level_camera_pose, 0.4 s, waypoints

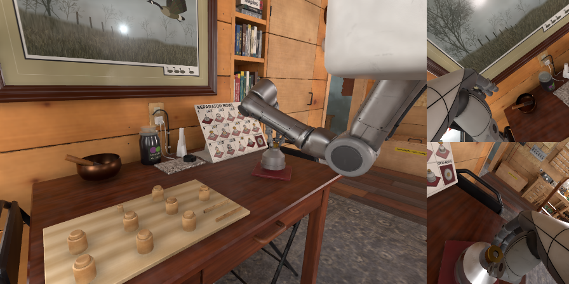R 251 224 833, 0 100 0, 81 0 59, 26, tips 15 29 134, 26 72 135, 6 70 135, -11 47 60. L -289 -252 564, 0 100 0, 62 0 -79, 104, tips 9 10 133, 25 -112 135, 7 -113 135, -11 -113 131. Camera 351, 0 25 97, 100 0 0
R563556458500600500581500559026t500500500i500500500m500500500r500500500 L428437391500600500562500421104t500500500i500500500m500500500r500500500

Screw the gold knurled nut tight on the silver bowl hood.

R563556458500600500577500563028t500499500i500501500m500501500r500499500
